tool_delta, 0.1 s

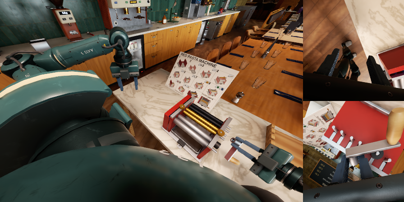R 347 411 161, -36 40 84, -50 68 -54, 21. L -109 309 389, 0 100 -1, 99 0 12, 60. Base. Head 48 46. Camera 572, 0 72 69, 100 0 0

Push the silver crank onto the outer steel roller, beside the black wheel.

R482508494525497483479 L500500500 B500500500 E499500
